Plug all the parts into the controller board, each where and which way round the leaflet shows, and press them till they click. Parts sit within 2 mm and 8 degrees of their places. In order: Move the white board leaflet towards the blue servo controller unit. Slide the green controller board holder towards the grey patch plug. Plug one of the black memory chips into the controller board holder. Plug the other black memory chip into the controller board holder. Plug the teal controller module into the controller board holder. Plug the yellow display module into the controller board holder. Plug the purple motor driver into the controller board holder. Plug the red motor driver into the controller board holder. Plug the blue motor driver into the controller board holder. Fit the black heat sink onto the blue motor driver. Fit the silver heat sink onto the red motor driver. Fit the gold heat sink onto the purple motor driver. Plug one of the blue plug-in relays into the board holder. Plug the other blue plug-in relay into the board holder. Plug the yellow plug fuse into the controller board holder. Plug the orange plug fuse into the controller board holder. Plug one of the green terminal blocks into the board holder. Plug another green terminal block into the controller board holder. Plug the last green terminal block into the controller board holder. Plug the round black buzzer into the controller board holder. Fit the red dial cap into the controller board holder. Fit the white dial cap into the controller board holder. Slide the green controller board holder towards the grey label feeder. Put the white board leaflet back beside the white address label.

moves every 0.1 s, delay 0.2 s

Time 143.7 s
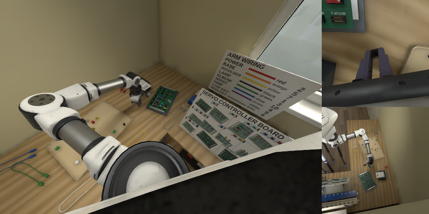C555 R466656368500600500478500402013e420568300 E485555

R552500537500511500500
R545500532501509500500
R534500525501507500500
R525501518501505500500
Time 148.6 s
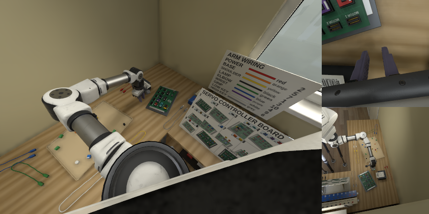C555 R459657375501600501452501413026e419570298 E485555

R433501473499503501500e482503460
R434500474500504500500e485502462
R434500474500504500500e487502463
R433500474500504500500
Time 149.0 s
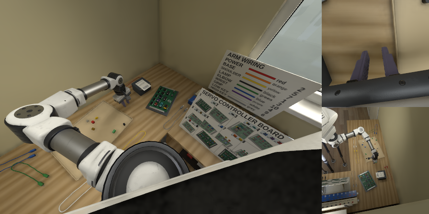C555 R428657363500600500447500415026e408570277 E485555

R433500473500503500500
R433501473500503500500
R434500474500504501500
R436500475500504501500
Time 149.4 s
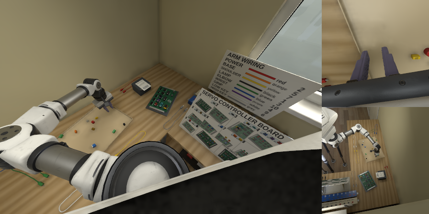C555 R404657354501600501443501418026e405571267 E485555

R442500477500503501500
R451501480500502501500
R464503486500502500500
R476507491
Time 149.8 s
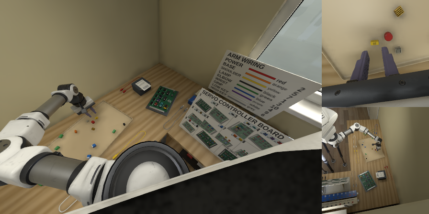C555 R378657343500600501439501421026e403573260 E485555

R487511496
R495515498
R499514500500501501500
R500512500
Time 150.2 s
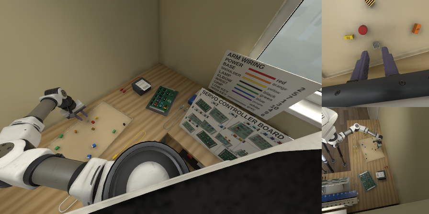C555 R367660339501600501437501422026e403576259 E485555

R500507500
hold
R500501500
hold
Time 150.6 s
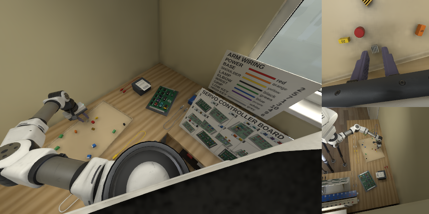C555 R367665339500600501437501423026e404579260 E485555

hold
R501504501500499500500
R501508501
R501510500
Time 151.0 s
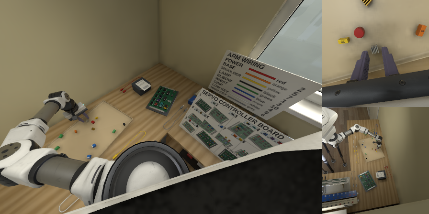C555 R367665339500600501437501422026e404579260 E485555

R500509499
R500507500
R500505500
R500503500
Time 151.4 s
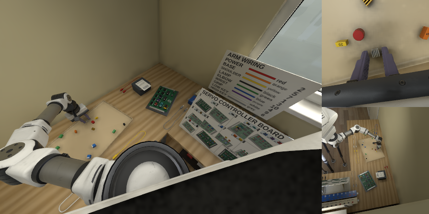C555 R367669339500600501437501422026e404581261 E485555

hold
hold
R500500500499500500474
hold
hold
